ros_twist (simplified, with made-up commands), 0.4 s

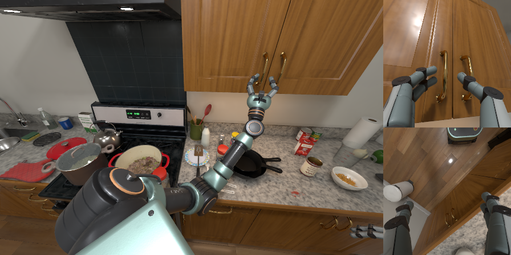R 657 -238 1080, 0 0 -100, 0 100 0, 126, tips 0 -75 146, 12 74 147, -12 74 147. L 729 320 1487, 68 35 64, 46 -89 0, 38, tips 0 28 146, 12 -27 147, -12 -27 147. Camera 113 67 1643, 53 63 -57, 77 -64 0

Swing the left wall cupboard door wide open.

right_twist: {linear: {x: 0.000, y: 0.002, z: 0.001}, angular: {x: 0.00, y: 0.00, z: 0.00}}
right_gripper: {position: 0.126}
right_thumb: {thumb_x: 0.000, thumb_y: 0.000, thumb_z: 0.000}
right_index: {index_x: 0.000, index_y: 0.000, index_z: 0.000}
right_middle: {middle_x: 0.000, middle_y: 0.000, middle_z: 0.000}
left_twist: {linear: {x: 0.048, y: 0.026, z: 0.043}, angular: {x: 0.00, y: -0.01, z: 0.01}}
left_gripper: {position: 0.023}
left_thumb: {thumb_x: 0.000, thumb_y: -0.018, thumb_z: 0.000}
left_index: {index_x: 0.000, index_y: 0.017, index_z: 0.000}
left_middle: {middle_x: 0.000, middle_y: 0.017, middle_z: 0.000}
